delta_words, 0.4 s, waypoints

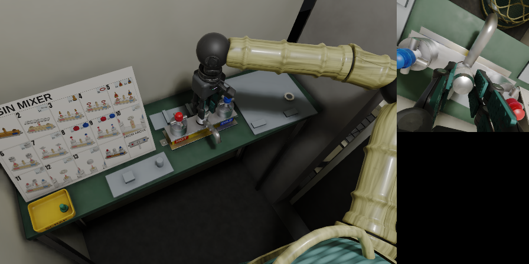R 78 712 552, 0 100 -1, -79 0 -61, 32. Base. Camera 832, 7 84 54, 100 -8 0

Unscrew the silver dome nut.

R right 0 cw 2 open 11 B500500500
